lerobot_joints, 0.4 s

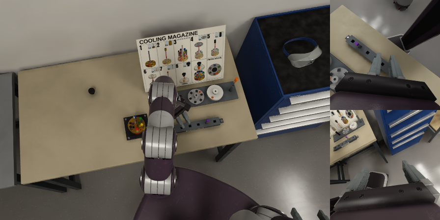R joints 94 25 15 138 58 44 11, 180 -363 249, 61 30 -73, 33 -94 -10, 94. L joints 20 33 59 64 -149 -57 -162, 364 200 119, -26 -55 -79, -89 45 -2, 24. Torso joints 865. Base. Camera -31 126 1396, 31 13 -94, 40 -92 0
{"right_j1.pos": 94.1, "right_j2.pos": 24.7, "right_j3.pos": 15.1, "right_j4.pos": 137.8, "right_j5.pos": 58.0, "right_j6.pos": 44.2, "right_j7.pos": 11.3, "right_grip.pos": 100, "left_j1.pos": 20.4, "left_j2.pos": 33.2, "left_j3.pos": 59.2, "left_j4.pos": 63.7, "left_j5.pos": -149.4, "left_j6.pos": -56.9, "left_j7.pos": -161.7, "left_grip.pos": 26, "t1.pos": 864.8, "forward.pos": 0.0, "left.pos": 0.0, "turn_left.pos": 0.0}

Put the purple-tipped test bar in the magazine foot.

{"right_j1.pos": 94.2, "right_j2.pos": 24.8, "right_j3.pos": 15.1, "right_j4.pos": 137.8, "right_j5.pos": 57.9, "right_j6.pos": 44.2, "right_j7.pos": 11.4, "right_grip.pos": 100, "left_j1.pos": 3.2, "left_j2.pos": 53.2, "left_j3.pos": 44.8, "left_j4.pos": 46.3, "left_j5.pos": -156.6, "left_j6.pos": -68.0, "left_j7.pos": -157.7, "left_grip.pos": 26, "t1.pos": 864.9, "forward.pos": 0.0, "left.pos": -0.1, "turn_left.pos": 0.0}
